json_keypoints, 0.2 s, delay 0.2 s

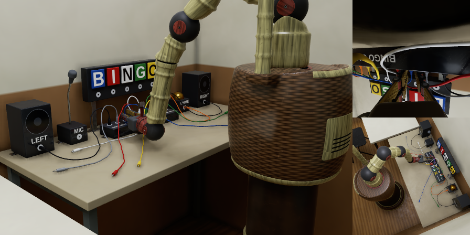R 720 185 855, 98 -18 -1, 18 98 -1, 20. Base. Camera -697 1089 1308, 73 -62 -27, -65 -76 0
{"arm": {"points": [601.9, 206.0, 856.9, 716.4, 164.8, 855.7, 723.6, 204.5, 855.2]}, "base": [0.0, 0.0, 0.000]}

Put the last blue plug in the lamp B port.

{"arm": {"points": [555.8, 214.4, 874.6, 669.8, 172.7, 865.3, 677.3, 212.3, 867.9]}}
